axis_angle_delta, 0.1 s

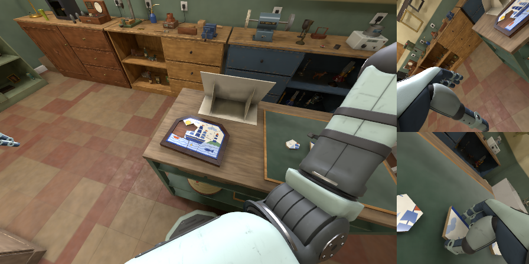R 206 -649 34, 0 0 -100, 35 -94 0, 30, tips 12 8 104, 13 66 105, 5 37 55, -8 34 49. L 424 376 275, 1 0 -100, -87 50 -1, 81, tips 13 10 103, 18 -89 104, 3 -90 105, -11 -90 102. Base. Head -21 53. Camera 121 -28 565, 56 -22 -80, -37 -93 0

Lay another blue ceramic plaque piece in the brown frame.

right position: 1.4 1.4 2.6; rotation: -0.01 -0.06 1.00 4.5; gripper: 1.6; thumb: 0.0 1.3 -0.1; index: 0.1 -1.3 -0.2; middle: 0.0 0.0 -0.1; ring: 0.0 0.1 -0.1
left position: 0.0 0.0 0.0
base: 0.0 0.0 0.0
head: -0.1 0.0
